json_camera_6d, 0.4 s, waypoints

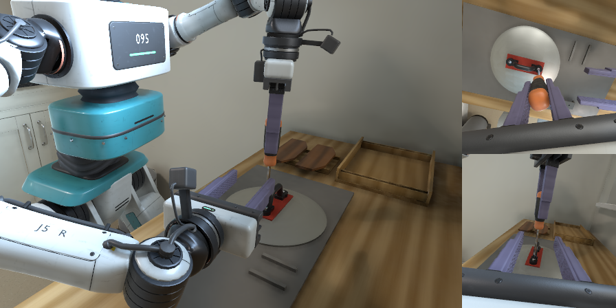R 34 50 542, 43 -30 85, 90 20 -38, 60. L 82 -20 620, -5 92 38, -17 37 -91, 29. Base. Camera 416, 3 -92 -39
{"right": {"position": [0.034, 0.050, 0.542], "rotation": [0.054, -0.935, -0.351, 0.903, 0.196, -0.382], "gripper": 0.060}, "left": {"position": [0.082, -0.020, 0.620], "rotation": [0.984, 0.107, -0.140, -0.170, 0.367, -0.914], "gripper": 0.029}, "base": [0.000, 0.000, 0.000]}

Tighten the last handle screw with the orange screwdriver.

{"right": {"position": [0.034, 0.050, 0.542], "rotation": [0.054, -0.935, -0.351, 0.903, 0.196, -0.383], "gripper": 0.060}, "left": {"position": [0.081, -0.021, 0.621], "rotation": [0.762, -0.217, 0.610, 0.646, 0.307, -0.699], "gripper": 0.000}, "base": [0.000, 0.000, 0.000]}
